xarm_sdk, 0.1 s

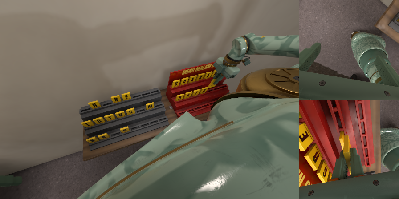R 207 -604 1000, 3 10 -99, -94 33 1, 8. L 311 328 1070, 0 0 -100, 0 -100 0, 110. Base. Head -38 56. Camera 93 -44 1458, 44 -34 -83, -61 -79 0
right.set_servo_cartesian([206.9, -604.3, 1000.4, 179.6, 6.1, -109.5])
right.set_gripper_position(62)
left.set_servo_cartesian([311.3, 328.2, 1069.8, 180.0, -0.2, 0.1])
left.set_gripper_position(850)
base.move(0.0, 0.0, 0.0)
head.move(-37.9, 55.9)

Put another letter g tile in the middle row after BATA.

right.set_servo_cartesian([200.7, -638.6, 987.1, 179.5, 5.7, -109.4])
right.set_gripper_position(0)
left.set_servo_cartesian([311.7, 328.5, 1069.5, 180.0, -0.2, 0.1])
base.move(0.1, -0.2, 0.0)
